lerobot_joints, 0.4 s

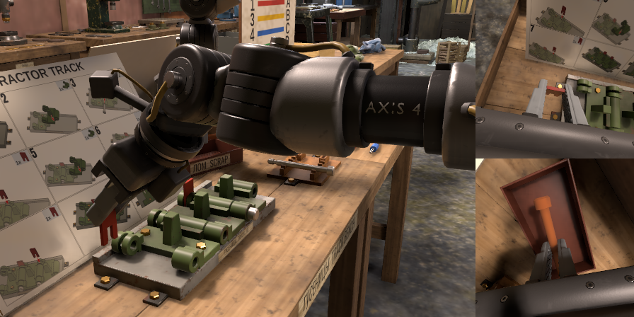R joints 55 31 -76 36 -62 -13 50, 564 -430 67, 1 -1 -100, 61 -79 2, 11. L joints 18 9 -29 83 -17 -51 26, 607 92 135, 61 -27 -74, -40 -92 0, 25. Torso joints 944. Base. Camera 427 618 380, 5 -94 -33, -100 -5 0
{"right_j1.pos": 55.2, "right_j2.pos": 31.3, "right_j3.pos": -76.0, "right_j4.pos": 36.4, "right_j5.pos": -61.9, "right_j6.pos": -13.0, "right_j7.pos": 50.5, "right_grip.pos": 10, "left_j1.pos": 18.0, "left_j2.pos": 8.6, "left_j3.pos": -29.1, "left_j4.pos": 83.0, "left_j5.pos": -16.5, "left_j6.pos": -51.0, "left_j7.pos": 25.6, "left_grip.pos": 23, "t1.pos": 944.4, "forward.pos": 0.0, "left.pos": 0.0, "turn_left.pos": 0.0}

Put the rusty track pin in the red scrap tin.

{"right_j1.pos": 56.9, "right_j2.pos": 27.5, "right_j3.pos": -79.6, "right_j4.pos": 26.6, "right_j5.pos": -61.2, "right_j6.pos": -7.4, "right_j7.pos": 39.8, "right_grip.pos": 0, "left_j1.pos": 17.9, "left_j2.pos": 8.7, "left_j3.pos": -29.1, "left_j4.pos": 83.0, "left_j5.pos": -16.5, "left_j6.pos": -51.0, "left_j7.pos": 25.6, "left_grip.pos": 9, "t1.pos": 944.5, "forward.pos": 0.2, "left.pos": 0.0, "turn_left.pos": 0.0}
